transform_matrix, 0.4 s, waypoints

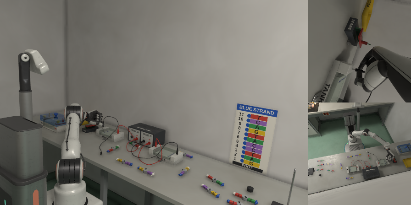R 755 517 87, 74 -52 -44, 58 82 0, 0, tips 25 53 154, 26 80 156, 9 64 89, -14 61 79, -31 60 72. Base. Camera -588 -926 720, 80 56 -21, 59 -81 7
matrix: -0.357 0.576 0.735 0.755 0.254 0.818 -0.517 0.517 -0.899 0.003 -0.439 0.087; gripper: 0.000; thumb: 0.025 0.053 0.154; index: 0.026 0.080 0.156; middle: 0.009 0.064 0.089; ring: -0.014 0.061 0.079; little: -0.031 0.060 0.072
base: 0.000 0.000 0.000

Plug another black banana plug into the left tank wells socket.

matrix: -0.356 0.576 0.736 0.756 0.255 0.817 -0.516 0.517 -0.899 0.004 -0.438 0.090; thumb: 0.026 0.064 0.149; index: 0.028 0.069 0.151; ring: -0.014 0.062 0.079
